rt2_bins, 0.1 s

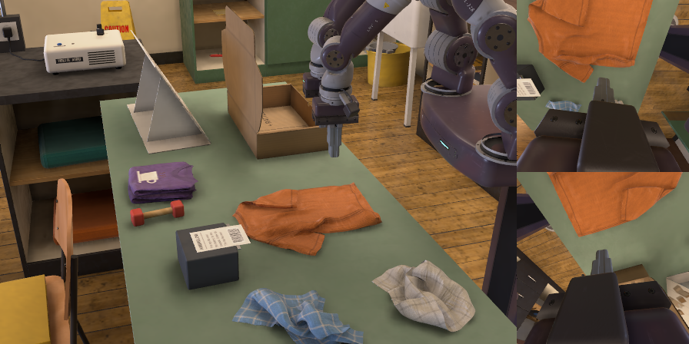R 408 -90 198, -1 -1 -100, 100 0 -1, 0. L 411 79 199, -2 0 -100, -100 -1 2, 0. Base. Camera 678 1335 815, -7 -88 -47, -100 8 -1

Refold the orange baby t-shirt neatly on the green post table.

0 127 127 127 128 128 124 214 129 128 126 128 128 133 214 128 128 128
